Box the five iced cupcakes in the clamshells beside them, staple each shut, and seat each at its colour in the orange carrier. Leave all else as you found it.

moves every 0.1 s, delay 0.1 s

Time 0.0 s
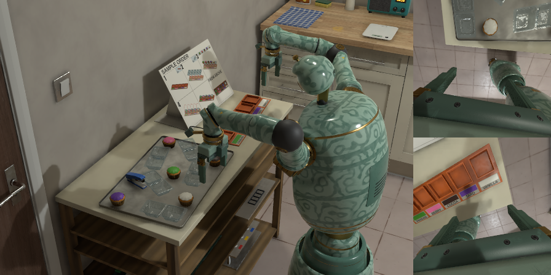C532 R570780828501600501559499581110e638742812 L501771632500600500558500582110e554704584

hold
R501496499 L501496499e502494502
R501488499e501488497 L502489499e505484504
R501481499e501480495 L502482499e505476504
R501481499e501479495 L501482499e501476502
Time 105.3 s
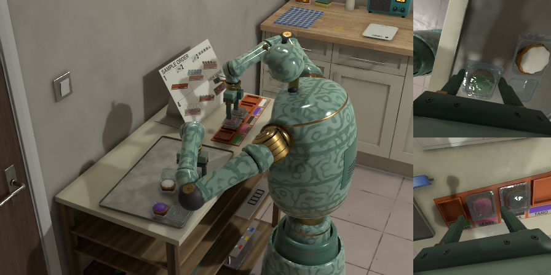C532 R524802788500600501538499592079e585731824 L482814680500600500403499524074e484778609

L500477501499497500500
L499477510500484500500
L498486520500470499500
L498494525500463499500
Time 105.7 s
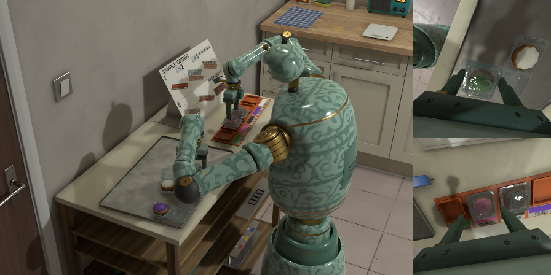C532 R524801787500600501538499592079e585731824 L482807682500600500400500509074e481772611

L497497526500461500500
L497498526501460500500
L497499527501459500500
L497499527500459500500e492493525
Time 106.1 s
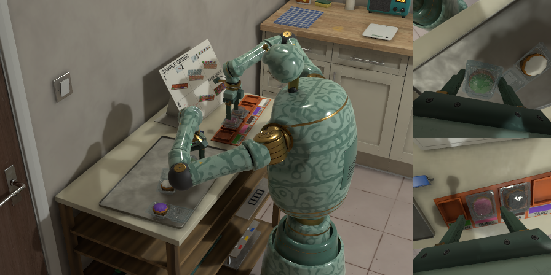C532 R524802787500600501538499592079e585731824 L480806694500600500412500453074e476766622

L497499526500460500500
L497499526501460500500
L497499526501459500500
L497499526501459500500
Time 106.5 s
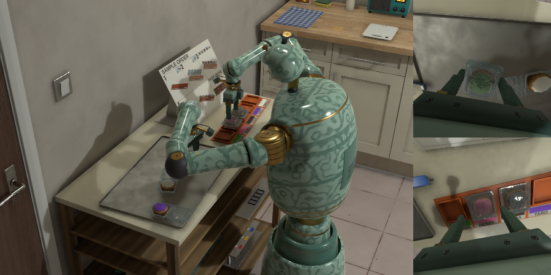C532 R524802788500600501538499592079e585731824 L479806705500600500453500412074e473762632

L497499527500460500500
L498499527500460500500
L498499526501460500500
L497499526501459500500
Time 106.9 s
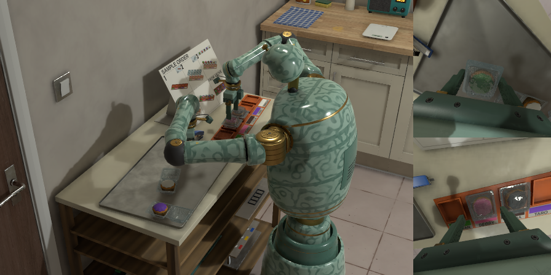C532 R524802788500600501538499592079e585731824 L477806716500600499511499401074e472757643

L497499526501459500500
L497499526500460500500e502492524
L497499526500460499500
L497503526500461499500
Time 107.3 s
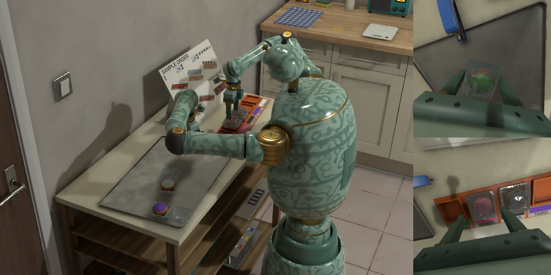C532 R524802788500600501538499592079e585731824 L476806727500600499565500424074e472752654

L498507524500464500500
L499515516501475501500
L499520507501488500500
L500515502
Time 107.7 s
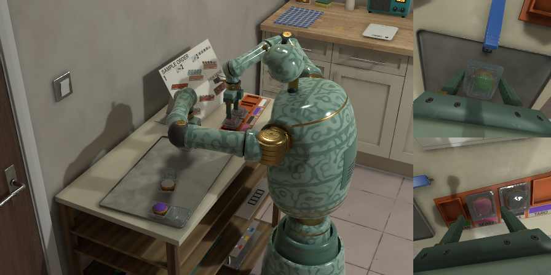C532 R524802788500600501538499592079e585731824 L475811736500600500591500459074e474751663

L500506500500499500500
hold
L501499499
L501499500
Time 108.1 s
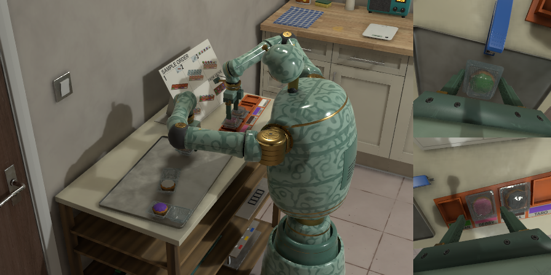C532 R524802788500600501538499592079e585731824 L474814736500600500592500461074e474753664

L505499507
L509500514
L510500516501501500500
L508501513
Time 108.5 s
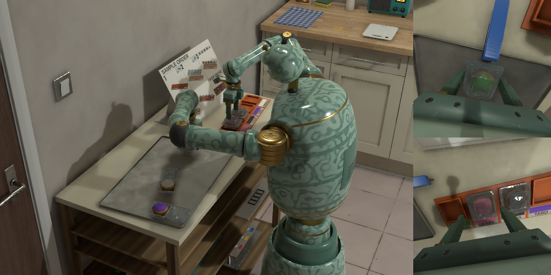C532 R524802788500600501538499592079e585731824 L477814740500600500592500461074e475753667

L506501510
L504501507500500500510
L503500504
R499499499500499500500
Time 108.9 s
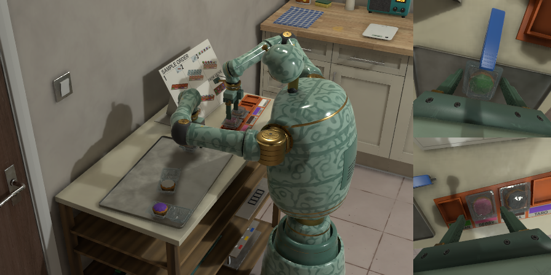C532 R524802788500600501538499592079e585731824 L479814744500600500592500460084e476754671

R493496494499492501500
R485493488499483502500
R475495481499471503500
R467498475499462504460 L500498500
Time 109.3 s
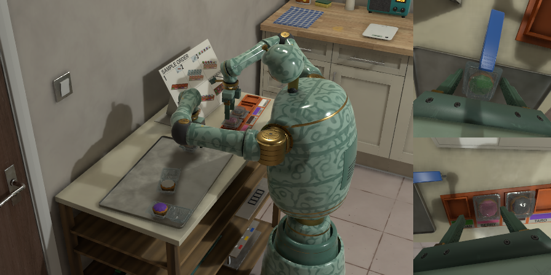C532 R520800784498600500522501598079e582731823 L479814744500600500592500460084e477754671

R462499472498458504460 L500488499
R462499472498457505460 L500477497
R462499471498456505462 L496471486
R462499471498456505500 L490471472
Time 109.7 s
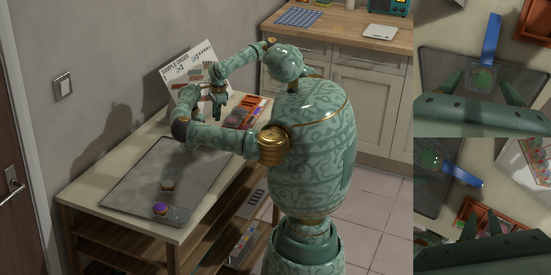C532 R504800773494600495462503592010e568735818 L479808743500600501592500460084e476751671

R462499471498457505500 L484481458
R465499472498459505500 L482492449500500500500
R472499477498467504500 L481497445
R480499484499476504500 L481497445
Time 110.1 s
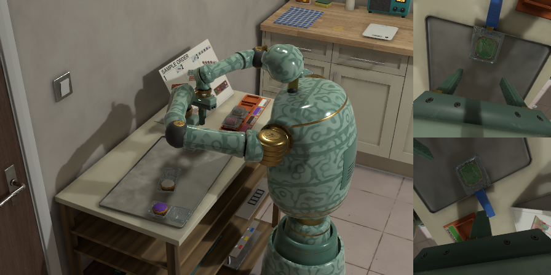C532 R489799761494599488416502554000e553743810 L472801725500600501592501460084e473746655

R489499492499487503500 L481498446499500500500
L481498446
R500500500500500500500 L481498447
L482498450
